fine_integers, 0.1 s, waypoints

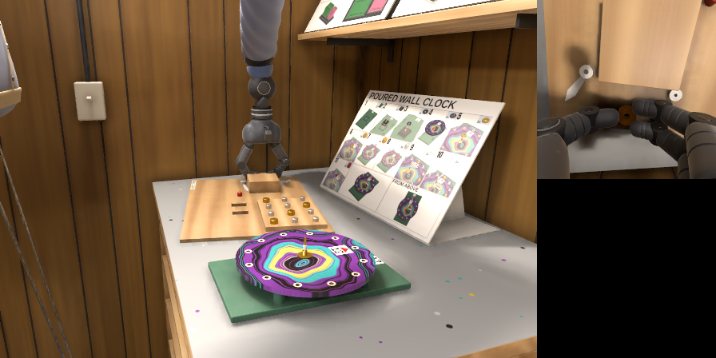R 717 323 10, 0 1 -100, -99 12 0, 14, tips 0 -21 158, 15 16 160, -15 15 160. Camera 385 -804 337, 29 92 -27, 95 -30 0
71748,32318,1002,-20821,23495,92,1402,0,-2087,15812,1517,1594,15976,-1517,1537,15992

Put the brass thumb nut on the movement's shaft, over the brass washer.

71151,30406,5002,-22364,22045,107,0,0,-1812,15720,1517,1370,15855,-1517,1308,15874
